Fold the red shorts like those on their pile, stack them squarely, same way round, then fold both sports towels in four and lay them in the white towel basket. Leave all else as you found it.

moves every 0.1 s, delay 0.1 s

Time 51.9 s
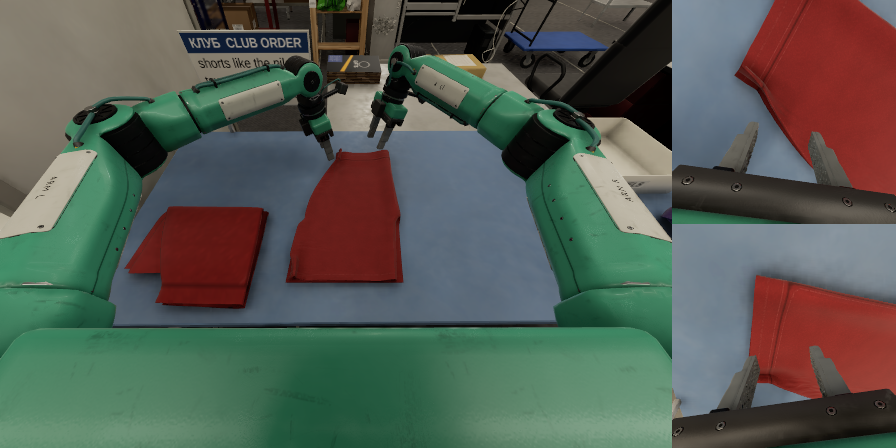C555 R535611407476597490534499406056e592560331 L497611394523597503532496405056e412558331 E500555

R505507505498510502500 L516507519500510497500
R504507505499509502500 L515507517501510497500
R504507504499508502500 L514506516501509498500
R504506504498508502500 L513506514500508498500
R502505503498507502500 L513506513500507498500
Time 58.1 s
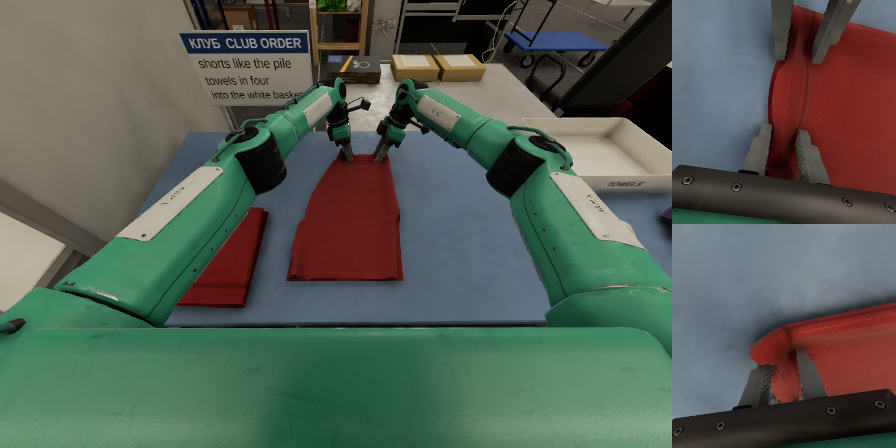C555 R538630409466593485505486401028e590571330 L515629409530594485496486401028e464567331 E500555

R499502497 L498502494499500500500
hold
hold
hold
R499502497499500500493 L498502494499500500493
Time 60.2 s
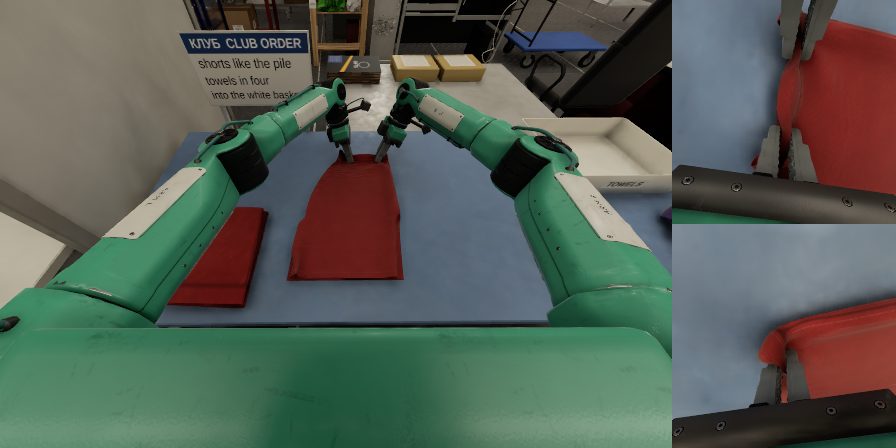C555 R538628407466593484505485401007e592570330 L515628406531594484495484401010e454569333 E500555

hold
R500498496501500500500 L498498496501500500500
R500494494502500500500 L498493494
R500489492502500499500 L498490492502499500500
R501486491502500499500 L498486491503499500500
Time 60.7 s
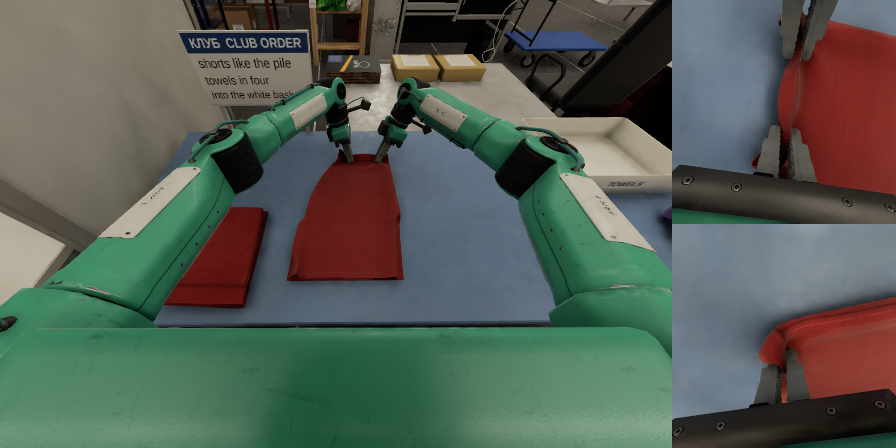C555 R538627405466593485505486401007e595570329 L515627405531594484495485401009e450569333 E500555

R500483490503501500500 L498483490503499500500
R501481489503501500500 L498481488503499500500
R501479487504501500500 L499479487504499500500
R500478485504501500500 L499477486504499500500
R501476483504501500500 L498475483504498500500
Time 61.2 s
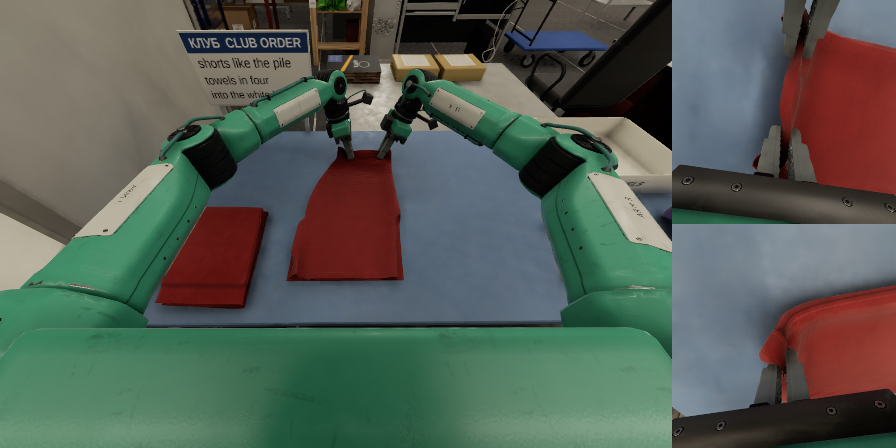C555 R539619400466594490504491400006e604567325 L515619400531595491497491400009e436567334 E500555

R501474481504501500500 L498473481504498500500e478488500
R500472478504502500500 L498472479505499500500
R500472476504502499500 L499472477504499500500
R501472475504502499500 L499471475504499500500
R501472474504501500500 L499472474504499500500
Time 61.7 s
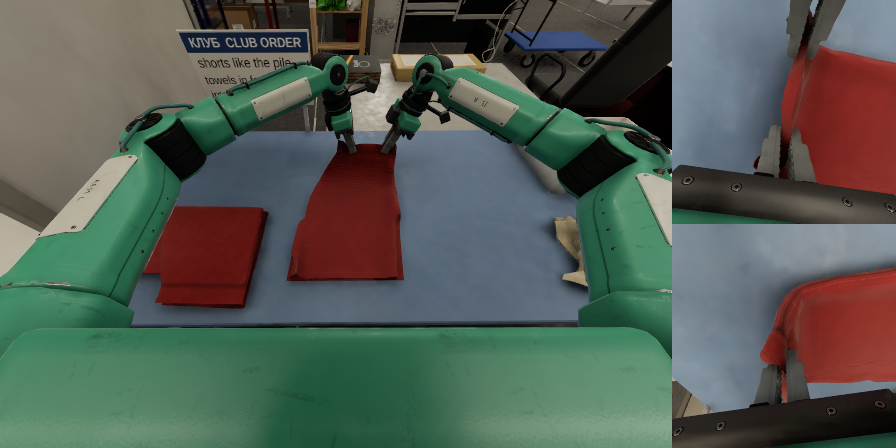C555 R539606391466594499501499400006e616562320 L515606390531595499500499400009e424562333 E500555

R501474473504501500500 L499473474504498500500
R501475474503501500500 L499475474504499500500e487487498
R500478475503501500500 L498478475503499500500e488486498
R500480476502501500500 L498480477502499500500e491488499
R500483478502501499500 L499483479502499501500
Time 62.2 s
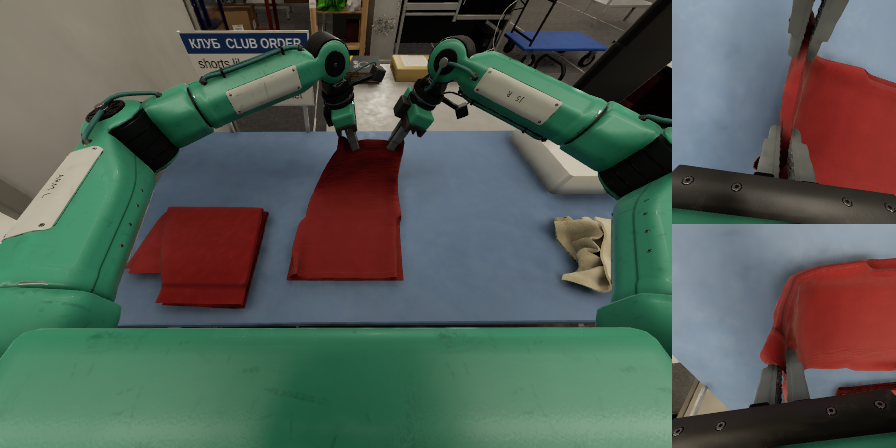C555 R539595379466594506499506400006e626557313 L515595379531595506502506400009e415555332 E500555

R501483481 L499483481
R501487482501501500500 L499487482502500500500
R500488484501501500500 L499488484
R500490486 L498490486501499500500
R500491488501500499500 L498491488
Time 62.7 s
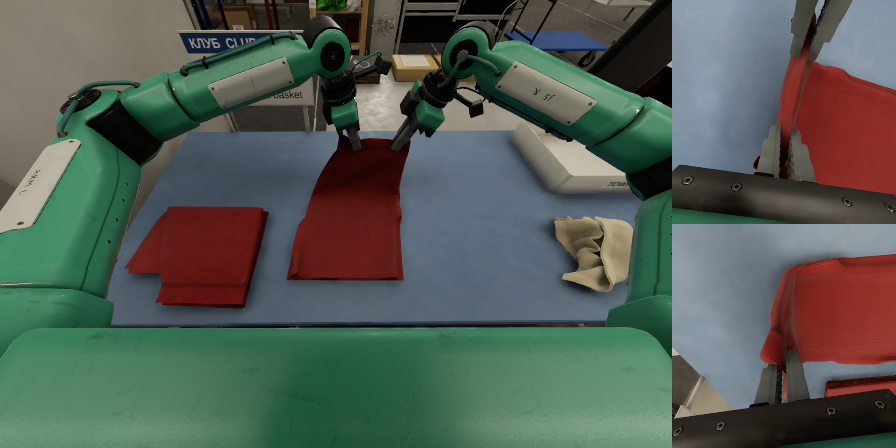C555 R539586368466593510497509400006e631554310 L515586368531595510503509400009e411552331 E500555

R500494492 L498494492
hold
hold
L499499500
hold
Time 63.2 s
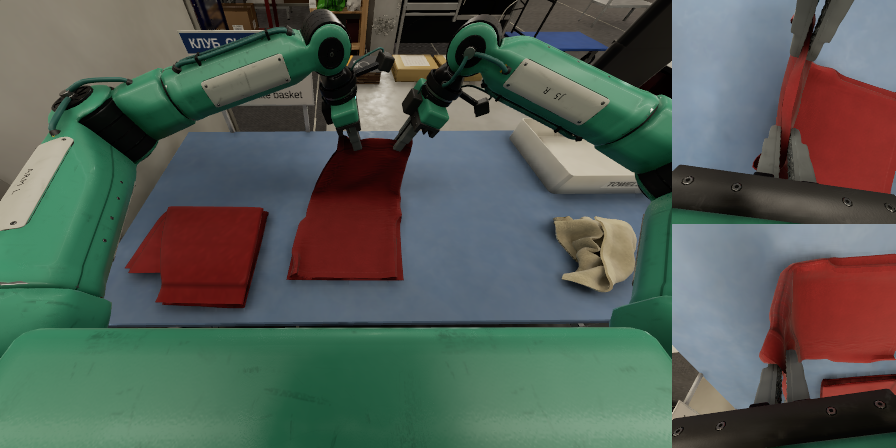C555 R539584365466593510497510401006e632553309 L515584365531595510504509401009e410550331 E500555

hold
hold
hold
hold
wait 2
B496500500
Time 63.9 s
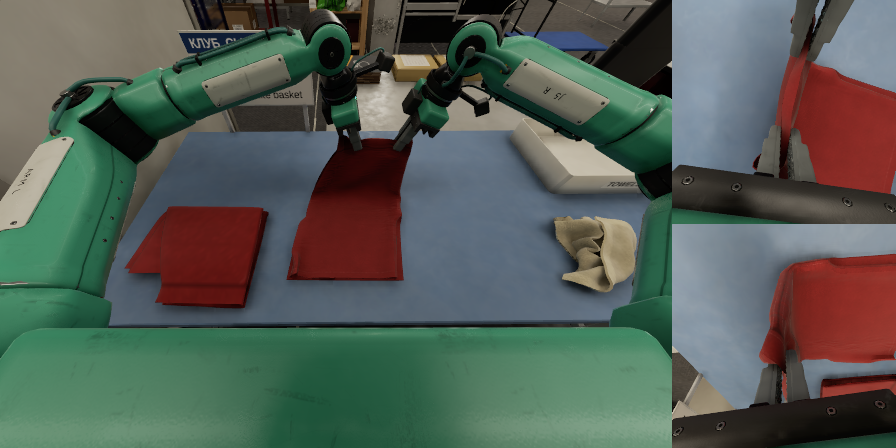C555 R539584365466593510497510401006e632553308 L515584365531595510504509401009e411550331 E500555

B484500500
B468500500
B455500500
B447500501
L498498499501500500500 B446500501
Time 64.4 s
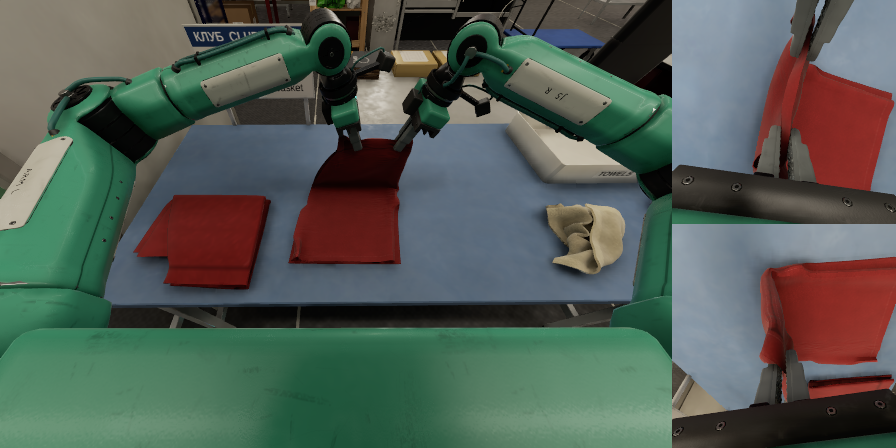C556 R539584364466593510497510401006e632553311 L515584364531595510504509401009e410550333 E500555

B451500500
B463500500
L499501503 B480499500
hold
hold
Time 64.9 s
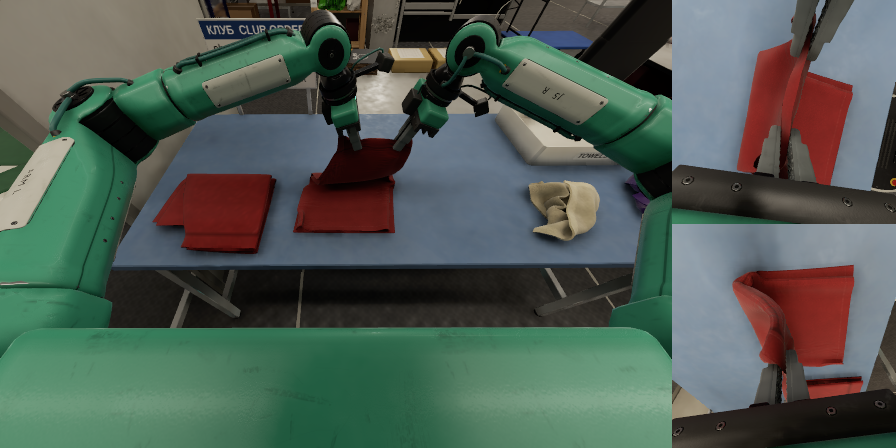C555 R539584366466593511497511401006e632553311 L515584366531594511504510401009e410551333 E500555

hold
hold
R500496495
hold
hold
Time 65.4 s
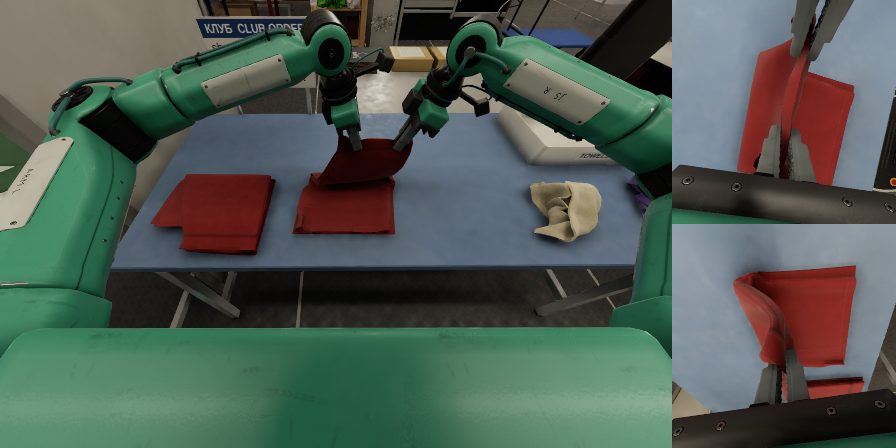C555 R539584365466593511497510401006e632553309 L515584365531594511503510401009e410551331 E500555

hold
R499499499500500500500 L499499499
hold
hold
hold
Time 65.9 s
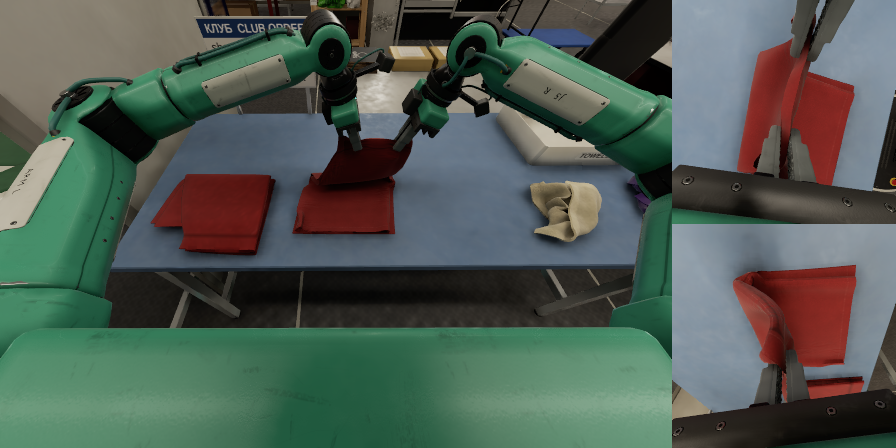C555 R539584365466593510497510401006e632553308 L515584365531595510503510401009e410550331 E500555

R500502495 L499502496
R499505491 L499505491
R499507488501501500500 L500507488501500500500
R499507487 L500507487
R499509486 L500509486501500500500
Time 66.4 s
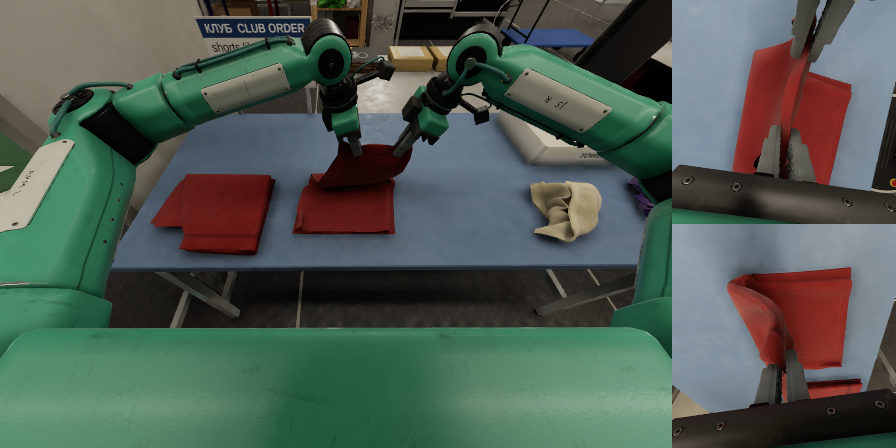C555 R539587362466593511497511401006e633554307 L515587361531594511503511401009e410552331 E500555

R499511484501500500500 L499512484501500500500
R499514482 L499514482501499500500
R499516480501501500500 L500516480
R499519478 L500518478501500500500
R499521477 L500521477
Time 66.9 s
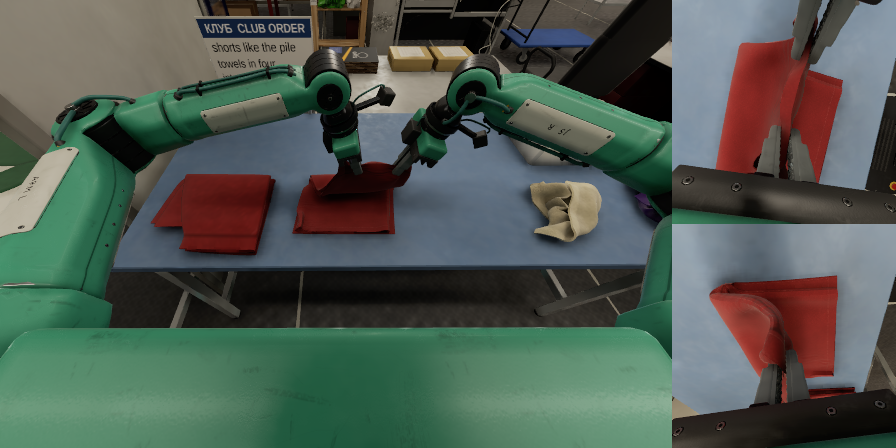C555 R538593354466593513496512401006e637557303 L516593354531594513504512401009e407555330 E500555

R499523477 L500523476
R500525476499500499500 L500525476499500500500e496513498
R499524477 L499525478498500500500e496513498
R499524479498499500500 L499524479498501500500e497514498
R500523480 L499523480e498515498
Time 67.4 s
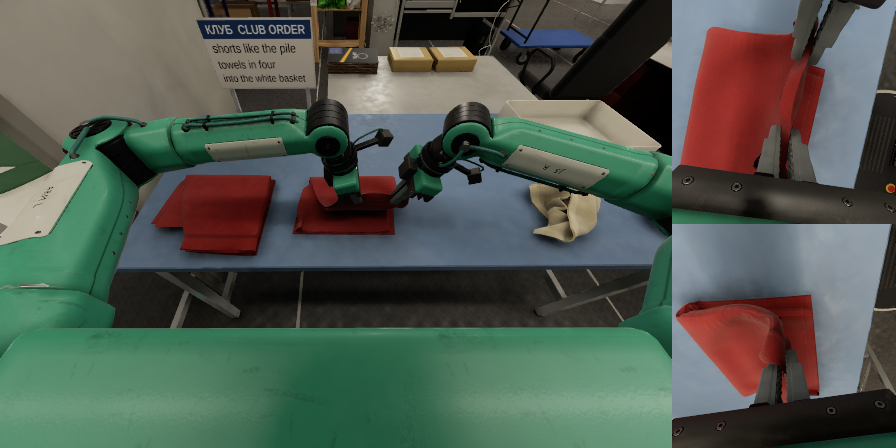C555 R538607341466593512496511401006e641562299 L516607341531594512504511401009e406562329 E500555

R500519482498500500500 L500519482499501500500e498513498
R499517484498500500500 L500517484498501500500e501510499
R499515486498499500500 L499514486497501500500
R500512489498499500500 L499512488
R500509490498499500500 L499510490498500500500
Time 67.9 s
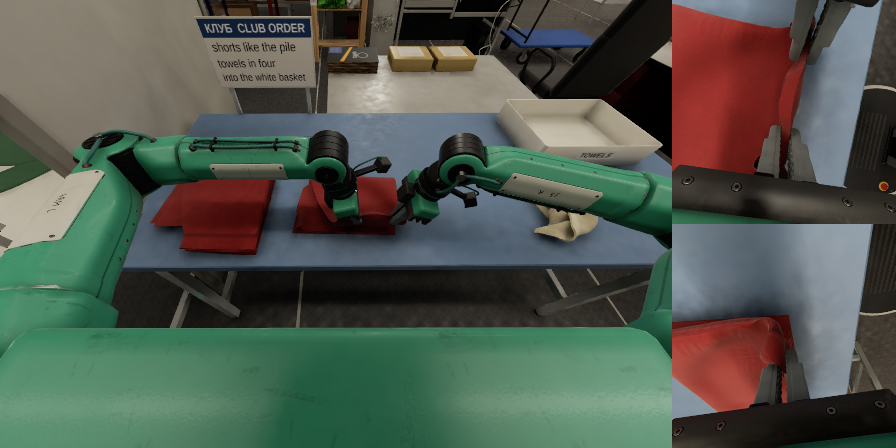C555 R538617333466594508497507400006e643567295 L516617333531595508502507400009e405567329 E500555

R499508491498499500500 L499508492498500500500
R499507492 L499507493
hold
R500501498499500499500
L500499499
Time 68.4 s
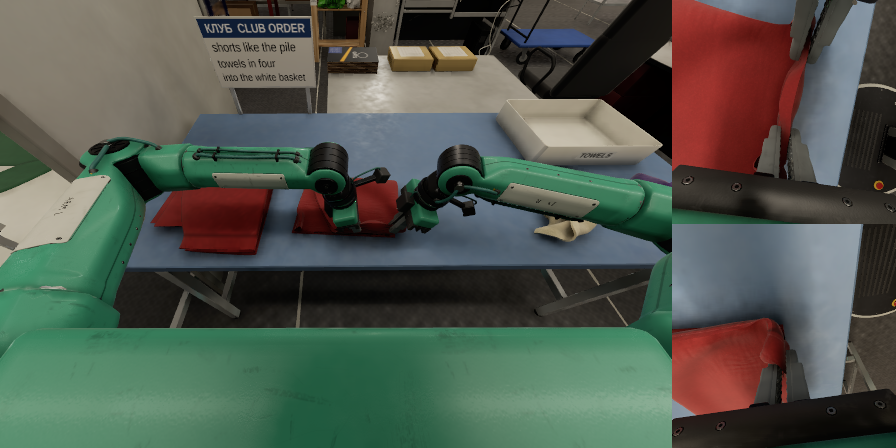C555 R538620330465594506498505400006e643569294 L516620330531595506502505400009e405570328 E500555

R499499499500500500500
hold
hold
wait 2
L499500500
R499500500 L500500500
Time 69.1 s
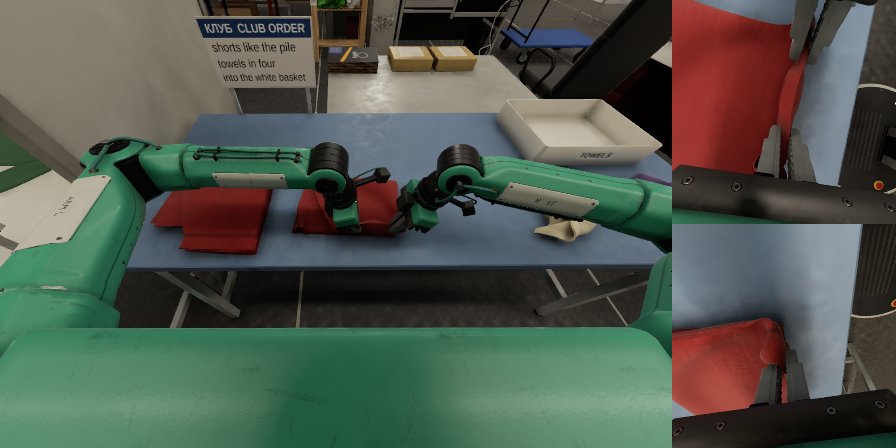C555 R538620330466594505498505400006e643569294 L516620330531595506502505400009e405570328 E500555

L500500500
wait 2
L499499499
R500499497 L499499498499501500500
R499500495499500500500e499498501 L499500496
R499502492498499500500e499498501 L499502493498500500500
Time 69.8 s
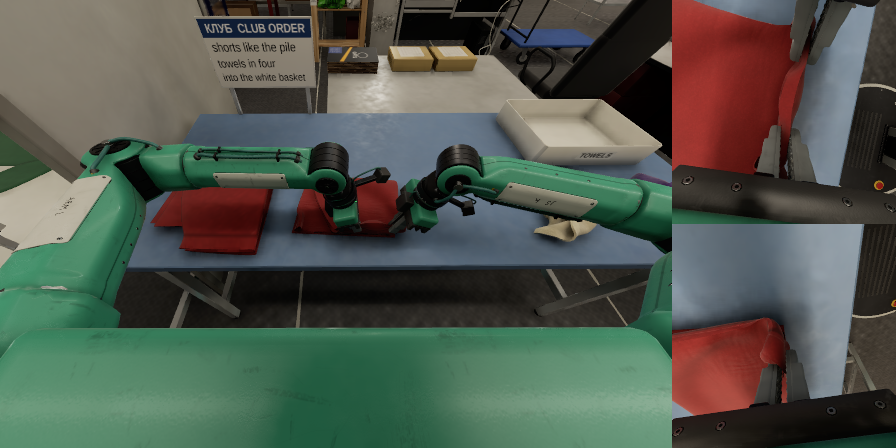C555 R538621330466594505498505400006e643569294 L516621330531595505502505400009e405571328 E500555

R498503490498499500500 L498504490498500499500
R499504487498499500500 L498504488497501499500
R498505485497499499500 L498504487497502500500
R498505485496499499500 L498504487497502500500
R498504486497499500500 L498505488497501500500
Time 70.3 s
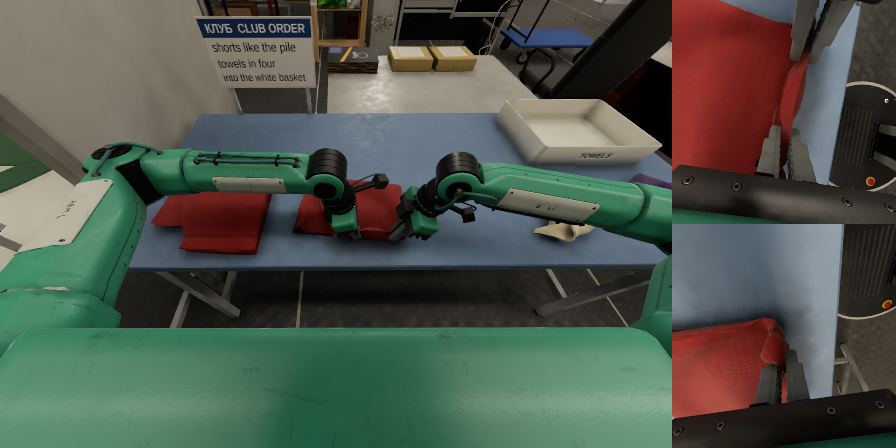C555 R538623325466594501500501400007e644569294 L515623326531595500500500400009e405573328 E500555

R499503489497499500500 L498504490497501500500
R499502491 L499503491
R499502494 L499501494499500500500
R499501496 L499500497
R499500498499500500500
